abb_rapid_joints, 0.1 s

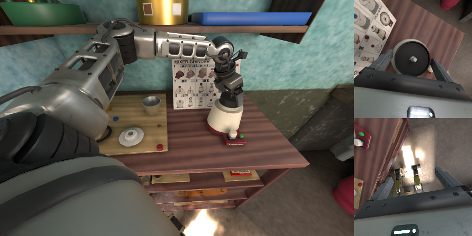R joints 119 41 -94 109 -64 97 -111, 377 -145 257, 0 0 -100, 0 -100 0, 110. L joints 108 42 -108 88 -84 56 14, 584 173 170, 42 -26 -87, -52 -85 0, 99. Torso joints 374. Head 42 42. Camera 103 56 435, 56 50 -66, 66 -75 0
T_ROB_R: MoveAbsJ [119.3,41.5,-94.3,109.5,-64.2,96.9,-111.2], vmax, fine, tool0;
T_ROB_R: g_MoveTo 110.0;
T_ROB_L: MoveAbsJ [108.0,42.3,-108.4,88.3,-83.8,55.5,14.5], vmax, fine, tool0;
T_ROB_L: g_MoveTo 99.3;
Set_torso [374.1];
Set_head [41.5,41.5];

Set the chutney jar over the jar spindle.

T_ROB_R: MoveAbsJ [119.2,41.6,-94.4,109.6,-64.3,96.7,-111.1], vmax, fine, tool0;
T_ROB_L: MoveAbsJ [111.4,42.0,-108.2,87.3,-80.7,58.1,13.2], vmax, fine, tool0;
Set_torso [375.4];
Set_head [41.4,41.6];
